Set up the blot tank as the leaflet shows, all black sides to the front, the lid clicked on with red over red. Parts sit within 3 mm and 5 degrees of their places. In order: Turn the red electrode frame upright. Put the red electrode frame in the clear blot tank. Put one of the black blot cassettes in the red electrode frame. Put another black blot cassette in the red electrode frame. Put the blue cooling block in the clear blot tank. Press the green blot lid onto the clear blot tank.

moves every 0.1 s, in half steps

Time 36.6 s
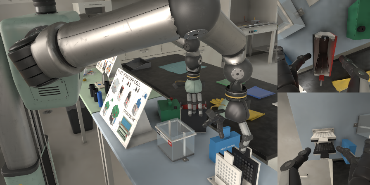C522 R564613414500600500459500591069t500455645i523603629m500542646r477603629e519508364 L554630516500600500512500599075t500552645i523398629m500459646r477397629e496522547

Lt500491500m500512500
Lt500491500m500511500
Lt500491500m500500501
Lt500491500m500497500
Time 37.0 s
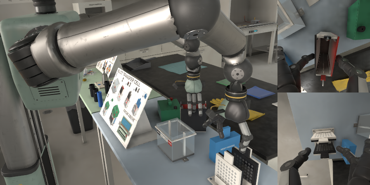C522 R564613414500600500459500591069t500455645i523603629m500542646r477603629e519508364 L554630516500600500512500599057t500542645i523398629m500467647r477397629e496522547

Lt500491500
Lt500489500
Lt500499499m500504499
Lt500497499i500502502m500511498r500503502
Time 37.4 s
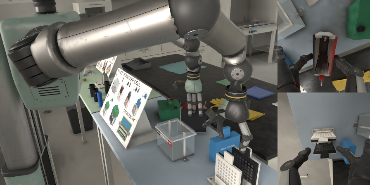C522 R564613414500600500459500591069t500455645i523603629m500542646r477603629e519508364 L554630516500600500512500599052t500535645i523398629m500466646r477398629e496522547

Lt500492498i500506505m500520496r500506505
Lt500487497m500521495r500506505
Li500506505r500506505
Lt500485497i500506505r500506505
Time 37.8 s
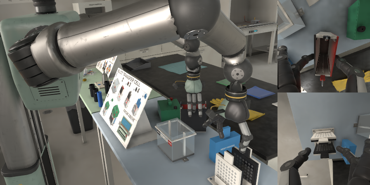C522 R564613414500600500459500591069t500455645i523603629m500542646r477603629e519508364 L554630516500600500512500599049t500535645i523404635m500469646r477405635e496522547

Li500507505m500519495r500507505
Li500506504r500507504
Lt500486497i500504503r500507504
Li500505503r500507504
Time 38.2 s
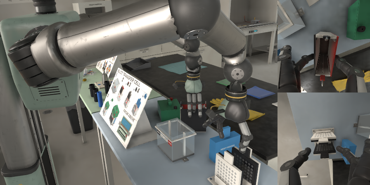C522 R564613414500600500459500591069t500455645i523603629m500542646r477603629e519508364 L554630516500600500512500599049t500535645i523410639m500469646r477413640e496522547

Lr500507504
Li500502501r500507504
Li500502501r500506503
hold
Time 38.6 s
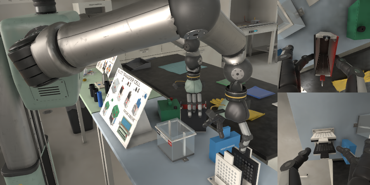C522 R564613414500600500459500591069t500455645i523603629m500542646r477603629e519508364 L554630516500600500512500599049t500535645i523415642m500469646r477421645e496522547

Li500503501
hold
L496490498i500503501
L496480498500504500500i500504502
L496462498500512500500i500505502
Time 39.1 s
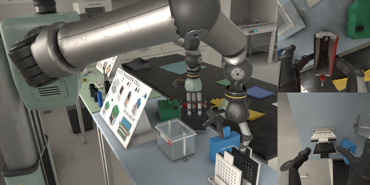C522 R564613414500600500459500591069t500455645i523603629m500542646r477603629e519508364 L554629516500600500513500599049t500535645i523419643m500469646r477422645e496521548

L494442495500522500500
L488416487500540500500
L484402479501556498500
L472400466501570498500e486426488
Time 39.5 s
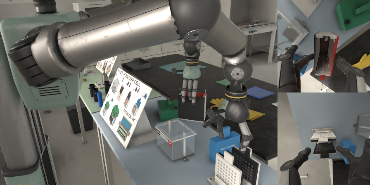C522 R564613414500600500459500591069t500455645i523603629m500542646r477603629e519508363 L551610512501600500547500588049t500535645i523423645m500469646r477422645e493510549

L462406452500578500500
L451422437500576500500
L442442424500566500500
L434460413502550501500
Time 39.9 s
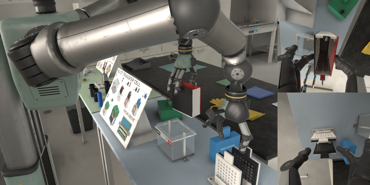C522 R564613414500600500459500591069t500455645i523603629m500542646r477603629e519508364 L540595498501600500585499552049t500535645i523423645m500469646r477422645e489496546

L427476408502534501500
L430490411499518502500e513486466
L436498417499508502500e515492465
L448502434e516498468
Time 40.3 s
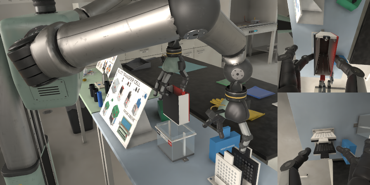C522 R564613414500600500459500591069t500455645i523603629m500542646r477603629e519508364 L526594480501600501591499541049t500535645i523423645m500469646r477422645e491492539

L460504451e515504474
L471504468e511504483
L482504482
L491500491
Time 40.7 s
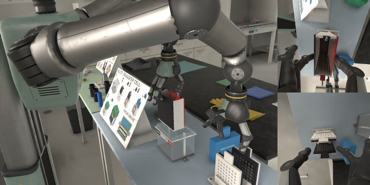C522 R564613414500600500459500591069t500455645i523603629m500542646r477603629e519508364 L521595473500600501591500541049t500535645i523423645m500469646r477422645e493492535

L496498496
L496500498
hold
L497500501
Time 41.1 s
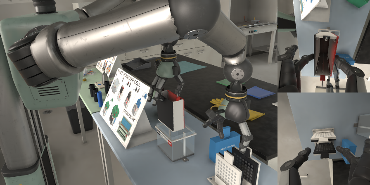C522 R564613414500600500459500591069t500455645i523603629m500542646r477603629e519508364 L521595473500600500591500541049t500535645i523423645m500469646r477422645e493493535

hold
hold
L497496501
R497500501t500501500m500498501
